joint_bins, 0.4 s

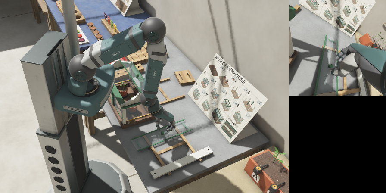R joints -15 50 136 -37 0, 418 111 66, -10 -2 -99, 96 25 -10, 34, tips 15 23 125, 21 71 126, 4 71 125. Torso joints 768. Base. Camera 521 -921 1233, -15 72 -68, 97 24 5

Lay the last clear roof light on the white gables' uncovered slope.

128 141 122 121 126 89 128 128 128 128 128 128 128 128 128 128 128 128 128
